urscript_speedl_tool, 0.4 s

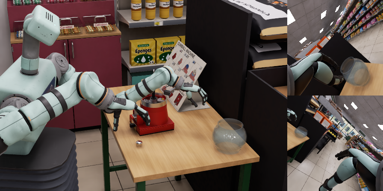R -39 626 1137, 20 97 11, 97 -21 9, 81, tips 13 -10 103, 18 89 104, 3 90 105. L 248 826 1695, 42 91 -6, -89 42 18, 22, tips 13 -22 105, 18 -57 106, 4 -57 105. Base. Camera 1037, 0 42 91, 100 0 0

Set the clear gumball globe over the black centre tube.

speedl(in_tool([0.000, 0.000, 0.000, 0.00, 0.00, 0.00]), a=5) # right
rq_move(0) # right
set_thumb([0.000, 0.000, 0.000]) # right
set_index([0.000, 0.000, 0.000]) # right
set_middle([0.000, 0.000, 0.000]) # right
speedl(in_tool([0.033, -0.107, 0.176, 0.04, -0.04, -0.15]), a=5) # left
rq_move(185) # left
set_thumb([0.000, 0.000, 0.000]) # left
set_index([0.000, 0.000, 0.000]) # left
set_middle([0.000, 0.000, 0.000]) # left
set_base([0.000, 0.000, 0.000])
